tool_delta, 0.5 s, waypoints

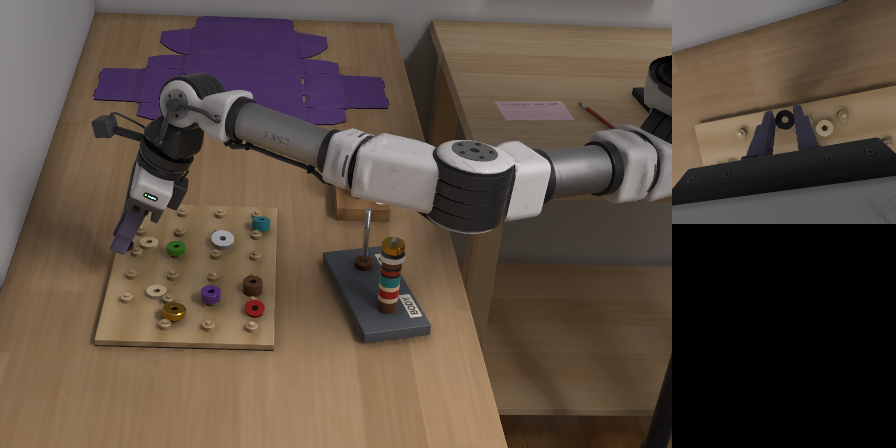R -234 809 1254, -42 91 -2, -5 -1 100, 25. Base. Camera 866, 3 52 85, 100 -6 0

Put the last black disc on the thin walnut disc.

R383497361507500486494
